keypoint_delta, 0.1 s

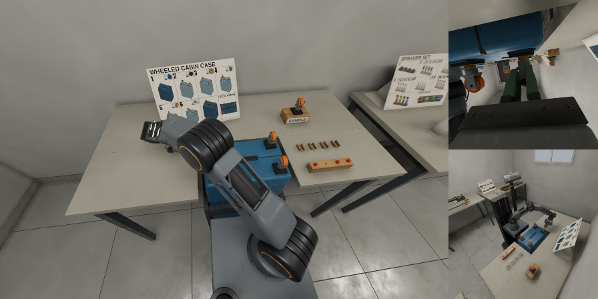R -108 526 437, 86 50 11, -13 1 99, 13. Base. Head -5 52. Camera 609, 0 79 62, 100 0 0

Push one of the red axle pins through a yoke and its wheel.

R503497500496504513500504487 B500500500 E500500
